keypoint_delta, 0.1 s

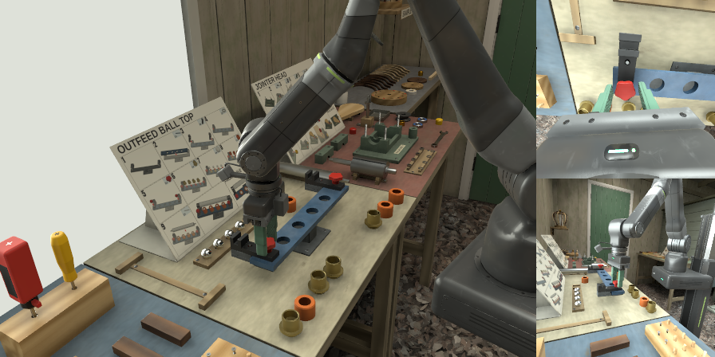R -26 536 790, 0 100 0, 37 0 93, 45. Base. Camera 633, -2 44 90, 100 4 0

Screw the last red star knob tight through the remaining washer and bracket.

R500500499528500497473499505 B500500500
